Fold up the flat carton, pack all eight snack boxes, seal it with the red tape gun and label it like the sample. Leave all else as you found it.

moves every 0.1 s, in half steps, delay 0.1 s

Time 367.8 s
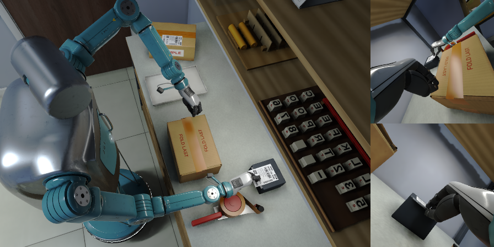C560 R581768342571566524563425521001t515538624i521552626m504554625e465741304 L515748411516597484426523563000t515456623i522447625m504450625e446665472

R497474497e528484404
R486470495
R476452491
R470424491
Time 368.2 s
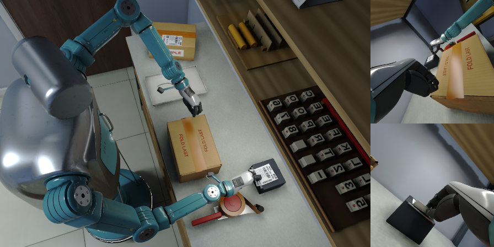C560 R579761341571566524563425521000t515540623i521550625m504552624e469737284 L516748411516597484426523563000t515456623i522447626m504450625e446665472

R463412493500494503500
R456412498500484503500 Li499502499
R451422507500472500500
R448442518501460499500
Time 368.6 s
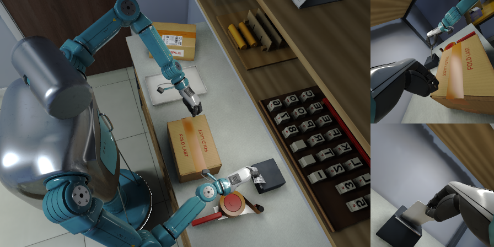C560 R571744340569567528562426526000t515540623i521550625m504552624e473727265 L515748411516597484426523563000t515456623i522447626m504450625e446665472

R450460528503450500500e516438441
R453470530503446500500e519438455
R455474529503446500500e517448469
R455476532504446498500t501507498m500497498e513466485
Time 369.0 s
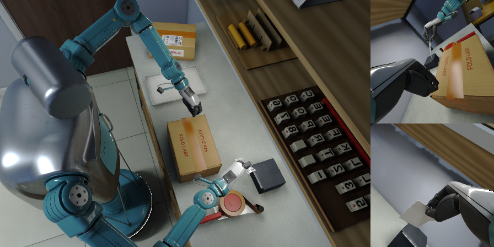C560 R560736346555566550549425545000t515540623i521550625m504552624e476715255 L515748411516597484426523563000t515456623i521447625m504450625e446665473

R455476535504446498500e513482501
R455476535503446500500e512496514
R455482540500446500500e515510528
R454488550501446501500t501509497m501496498e521520546
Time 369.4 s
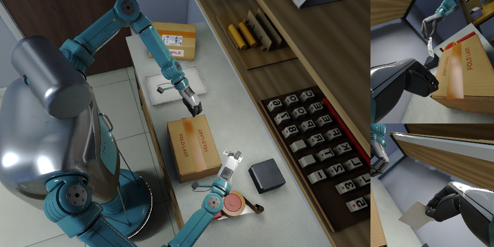C560 R549731354532565569528424558000t515539623i521550625m504552624e479713258 L515748411516597484426523563000t515456623i521447625m504450625e446665472

R455496564503448503500e526528567
R454504577504450504500e529524584
R454512583504452504500e533512592
R458514581503456503500e533502595
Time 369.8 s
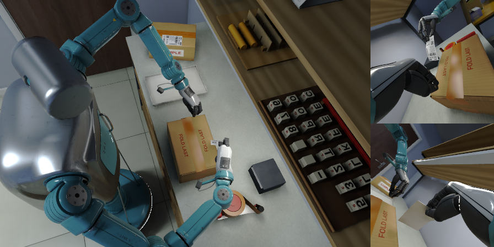C560 R539730369504563577507423563000t515539623i521550625m505552624e485718274 L515748411516597484426523563000t515456623i521447625m504450625e446665472

R464514572503462503500e530496589
R472510558502470504500
R479506541500478503500
R490504520
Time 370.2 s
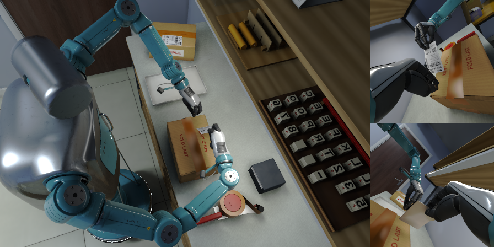C560 R531733383482562577492421561000t515539623i521550625m505552624e489717290 L515748411516597484426523563000t515456623i521447625m504450625e446665473

hold
hold
hold
hold
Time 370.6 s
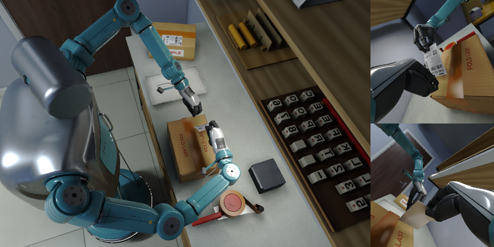C560 R530733384480562576491422561000t515539623i521550625m505552624e489717291 L515748411516597484426523563000t515456623i521447625m504450625e446665472

R501500501
hold
Lt500500499
hold
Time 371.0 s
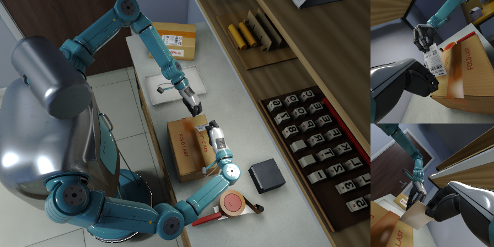C560 R530733384480562576491422561000t515539623i521550625m505552624e490717291 L515748411516597484426523563000t515457622i521447625m504451625e446665472

hold
Li500501500
R500504494501500501500
R499510483500504506500
R499518477499504507500
R498522485499502504500e487518494 Li500502499
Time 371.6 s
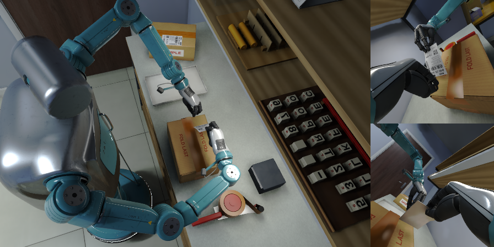C560 R530735382480561576494421562000t515539623i521550625m505552624e488718289 L515748411516597484426523563000t515457622i521447626m504451625e446665472

R500526492499502501500e489518503 L505500491499504499500
R502530486497500500500 L516504468496510496500
R506532476496500499500 L526508445494516492500t500499500
R509534473496500499500 L531510436492518490500
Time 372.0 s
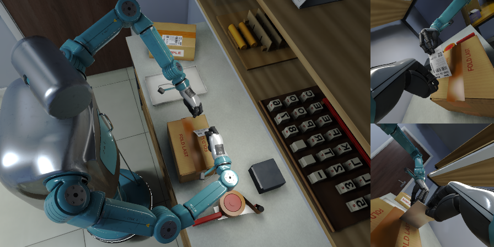C560 R530740379480562575495422563000t515539623i521550625m505552624e487721289 L518749407517597481430526566000t515457622i522448625m504451625e450667470

R507536477496500499500 L531510439491518492500
R505538483496500499500 L527516446491516492500
R502540489494500497500 L521522457494512492500
R501542493493500499500 L511532473
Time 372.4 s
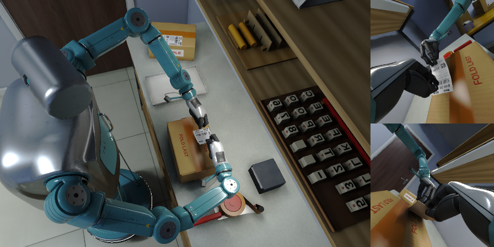C560 R531748374480565574494424565000t515539623i521550625m505552624e486721290 L524752394520594473440534573000t515457622i522447625m504451625e457675463

R500536497 L504536487499502499500t500499500
R499520499 L501538496
L500532500
Lt501490497i499509497m500504498
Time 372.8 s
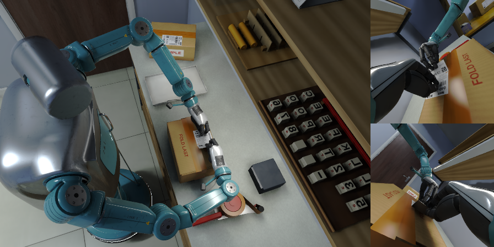C560 R532754373481567572494426567000t514540623i521550625m505552624e486722292 L525757391522593471442536573000t515455622i522447625m504451625e458681462

L499524501t503478490i498518492m500508496
Lt505469483i497525487m501512494
Lt505470483m501511494
Lm502510495
